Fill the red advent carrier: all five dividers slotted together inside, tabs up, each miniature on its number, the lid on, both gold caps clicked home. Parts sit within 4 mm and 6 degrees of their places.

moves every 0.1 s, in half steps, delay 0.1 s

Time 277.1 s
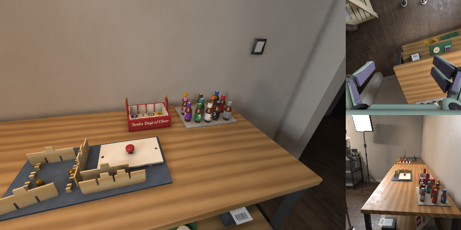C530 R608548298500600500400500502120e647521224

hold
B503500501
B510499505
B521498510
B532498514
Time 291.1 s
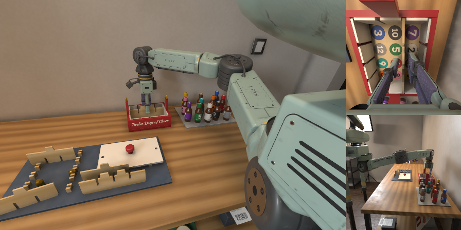C530 R472589420500600500473500596022e549532374

R500462500
R501430496
R498424467
R495440436
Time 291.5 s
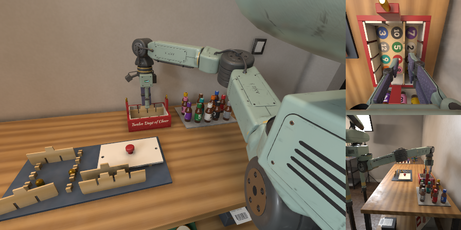C530 R472580419500600500473500596022e549528373

R491468410
R491494395
R490506387e531500497
R490508390e523508501
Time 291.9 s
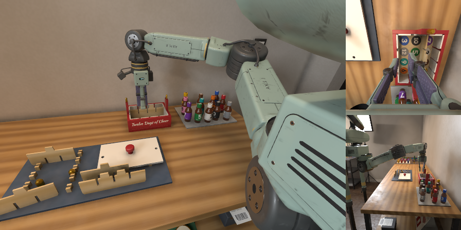C530 R470574399500600501473499596022e554521371

R489508391
R489508391
R490506387e501516506
R490506387e492522509
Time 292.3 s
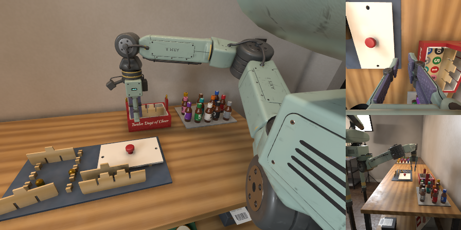C530 R468576376500600501473499596022e557521370

R489508388
R489508388
R490506387e472506505
R489506388499500502500e460518509
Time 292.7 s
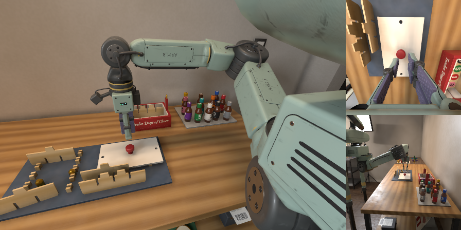C530 R466577352500600501473499596022e554522371

R489508388e451510505
R490506394
R492504405
R492504429e456502497
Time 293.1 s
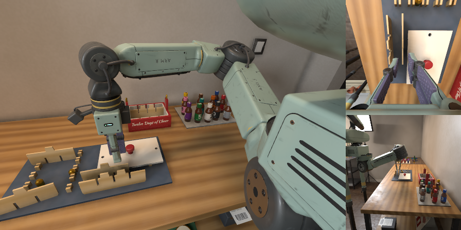C530 R464578329500600501473499596022e545523371

R495502461e472514503
R499502487
hold
hold
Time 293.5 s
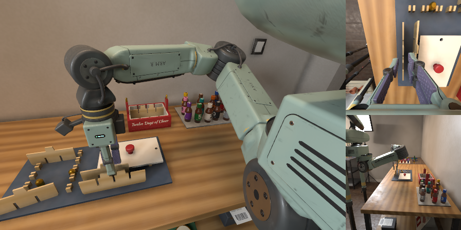C530 R463579322500600500473500596022e539523371

R497514501
R497528498
R497534498
R498534499
